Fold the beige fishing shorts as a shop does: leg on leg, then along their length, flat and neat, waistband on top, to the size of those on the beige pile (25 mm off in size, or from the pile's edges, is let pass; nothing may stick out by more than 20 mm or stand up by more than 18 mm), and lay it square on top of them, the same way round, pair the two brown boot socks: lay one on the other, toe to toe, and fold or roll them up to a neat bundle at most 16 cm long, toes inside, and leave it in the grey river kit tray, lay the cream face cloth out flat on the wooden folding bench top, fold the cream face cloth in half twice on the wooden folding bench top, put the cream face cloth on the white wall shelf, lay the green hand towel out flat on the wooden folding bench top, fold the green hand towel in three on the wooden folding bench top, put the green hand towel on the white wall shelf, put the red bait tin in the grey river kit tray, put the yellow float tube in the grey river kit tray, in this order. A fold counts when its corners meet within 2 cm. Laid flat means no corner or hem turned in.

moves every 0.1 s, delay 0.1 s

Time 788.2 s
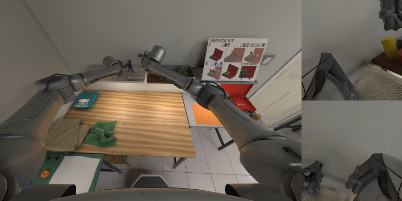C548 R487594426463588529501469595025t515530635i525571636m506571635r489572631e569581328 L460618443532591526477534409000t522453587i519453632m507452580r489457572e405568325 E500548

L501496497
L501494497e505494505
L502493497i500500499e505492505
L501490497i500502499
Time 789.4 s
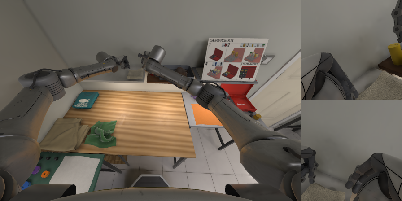C548 R487594426463588529501469595025t515530635i525571636m506571635r489572631e569581328 L453609442534590527475537410000t522452587i519449634m507452580r489457572e398561323 E500548

L484495494503503498500
L483495494502503499500
L484495493502502499500
L484494493502502499500
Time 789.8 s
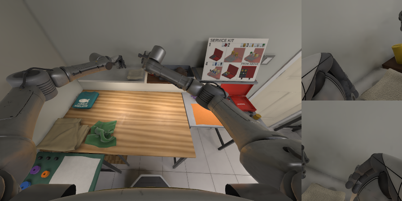C548 R487594426463588529501469595025t515530635i525571636m506571635r489572631e569581328 L445608441537588529473541413000t522452587i519449634m507452580r489457572e393559321 E500548

L484495493502502498500
L484499493503502499500
L485502493503502499500
L486504493503502499500
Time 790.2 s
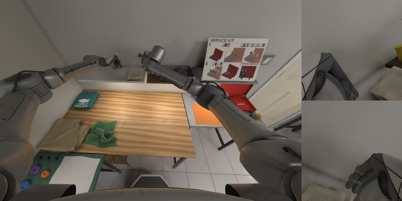C548 R487594426463588529501469595025t515530635i525571636m506571635r489572631e569581328 L438607439540586532471545415000t522452587i519449634m507452580r489457572e389560318 E500548

L486504494503502499500
L486505494503502500500
L486505493503502500500
L486504493503502499500
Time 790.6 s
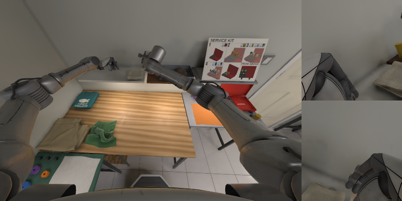C548 R487594426463588529501469595025t515530635i525571636m506571635r489572631e569581328 L430610437542584535469549419000t522452587i519449634m507452580r489457572e385568314 E500548

L485504494503502499500
L485504494503502499500
L486505494503503499500
L486505494503503499500
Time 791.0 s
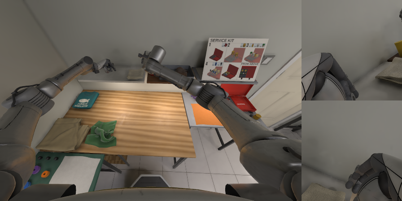C548 R487594426463588529501469595025t515530635i525571636m506571635r489572631e569581328 L424612436544582537467553422000t522452587i519449634m507452580r489457572e385572312 E500548

L487504494503502499500
L492501495
L498499497
hold
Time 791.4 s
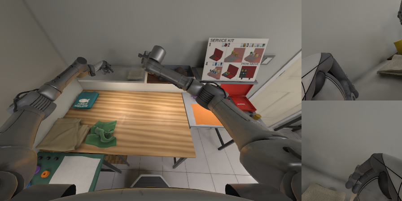C548 R487594426463588529501469595025t515530635i525571636m506571635r489572631e569581328 L419614435546580538466556424000t522452587i519449634m507452580r489457572e385577310 E500548

hold
hold
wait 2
L501497498
hold
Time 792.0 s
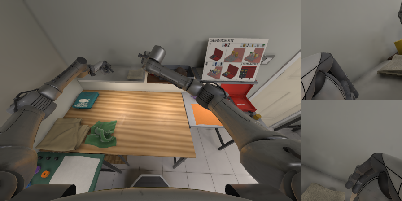C548 R487594426463588529501469595025t515530635i525571636m506571635r489572631e569581328 L419614435546580538466556424000t522452587i519449634m507452580r489457572e385577310 E500548

hold
hold
R501499490t500497500i500503500m500503500r500502500 L502496491500498501500e493495498
R500499481500500499500t499494500i500506500m500506500r500506500 L503494482499496502500e479489488
R499499473500499498500t499493500i500507500m500507500r500507500e508504497 L504493473499495503500e470478481
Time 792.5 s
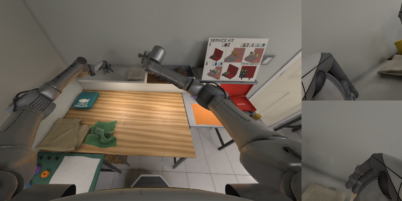C548 R487594425463588529501469595026t515530635i525572636m506572635r489572631e570581327 L419614434545580538466555424000t522452587i519449634m507452580r489457572e383576309 E500548

R498501468500499498500e509505497 L505493468499494503500e470464482
R498501471500499498500 L507496470499495502500e478483481
R500502479500499498500 L507497476499497500500e489523479
R499503484499499498500 L506500482499496500500e496541480
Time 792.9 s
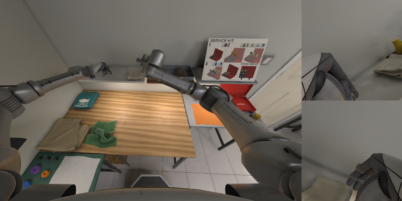C548 R486594414465589529499468595039t514523635i525578636m506578636r489579631e575584326 L420612424539583540470553421000t522452587i519449634m507452580r489457572e370564301 E500548

R499503485 L503501484500496501500e499535483
R499502484500499499500 L503499484500496501500e500528486
R500502477500499498500 L503499477499495501500e500531482
R499504469500499497500 L502498469499493502500e499533476
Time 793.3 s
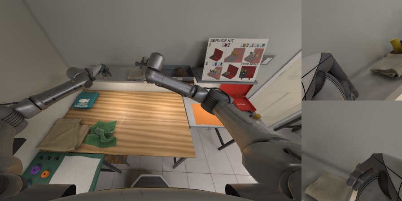C548 R485596407467590529497469595039t514523635i525578636m506579636r489579631e577586324 L421612417535584542473552419000t522452587i519449634m507452580r489457572e368579291 E500548

R498506465500498497500 L501498465499492503500
R498508465500498497500 L500500466498492503500
R498510467500498497500 L499502468497493502500
R497511469500497497500 L499504470496493502500
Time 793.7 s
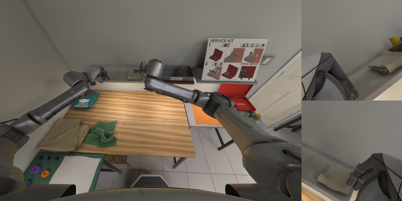C548 R484599394470591529494468595039t514523635i525579636m506579636r489579631e579591322 L421611404528586544480549415000t522452587i519449634m507452580r489457572e366591280 E500548

R496515469500496498500 L499507470496494503500
R496517469501496498500e504512493 L499511470496494503500
R496519469501497498500e503512492 L499513470496494503500
R495521470501497498500 L499516470495494503500
